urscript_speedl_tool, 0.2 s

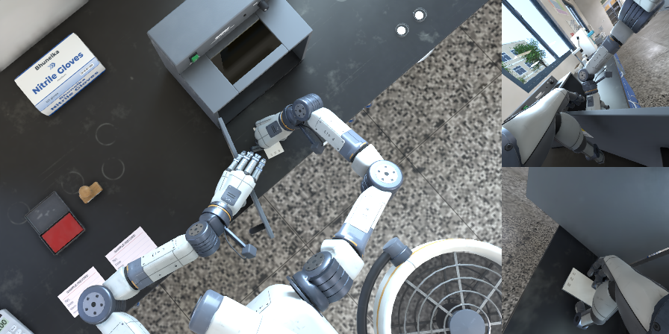R 47 1446 221, 0 100 1, -90 0 -44, 36, tips 15 11 112, 15 82 112, 6 44 74, -10 40 65, -22 39 59. L -12 1257 95, 18 94 31, -48 35 -80, 96, tips 15 12 123, 21 -106 124, 4 -106 125, -13 -107 121, -28 -104 102. Camera 2298, -1 99 10, 100 1 0

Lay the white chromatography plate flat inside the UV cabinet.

speedl(in_tool([-0.001, 0.001, 0.014, 0.00, 0.00, 0.00]), a=5) # right
rq_move(178) # right
set_thumb([0.006, 0.024, -0.027]) # right
set_index([0.005, -0.024, -0.024]) # right
set_middle([0.000, 0.000, 0.000]) # right
set_ring([0.000, 0.000, 0.000]) # right
set_little([0.000, 0.000, 0.000]) # right
speedl(in_tool([0.000, 0.000, 0.000, 0.00, 0.00, 0.00]), a=5) # left
rq_move(0) # left
set_thumb([0.000, 0.000, 0.000]) # left
set_index([0.000, 0.000, 0.000]) # left
set_middle([0.000, 0.000, 0.000]) # left
set_ring([0.000, 0.000, 0.000]) # left
set_little([0.000, 0.000, 0.000]) # left
